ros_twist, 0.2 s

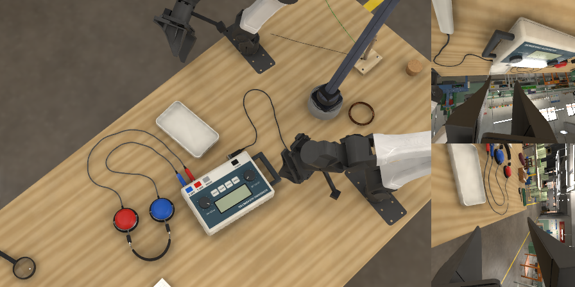R 300 -320 154, 81 47 -36, 34 13 93, 75. L 264 125 126, 36 -65 -67, 93 25 25, 38. Camera 732 447 1590, -23 -31 -92, -81 59 0

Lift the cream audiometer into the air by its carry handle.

right_twist: {linear: {x: 0.003, y: 0.010, z: 0.027}, angular: {x: -0.45, y: -0.37, z: 0.36}}
right_gripper: {position: 0.075}
left_twist: {linear: {x: 0.000, y: -0.060, z: -0.052}, angular: {x: 0.14, y: -0.08, z: -0.71}}
left_gripper: {position: 0.038}
